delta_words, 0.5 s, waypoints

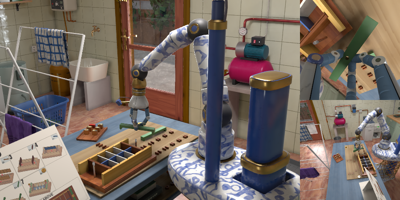R -72 661 1535, -6 99 -8, 30 10 95, 14, tips 0 -23 146, 7 9 141, -6 9 141. Base. Camera 785, -1 33 94, 100 2 0

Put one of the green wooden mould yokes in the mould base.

R left 3 up 12 near 74 tipnear 4 cw 18 close 14t500518491i492490494m508490494
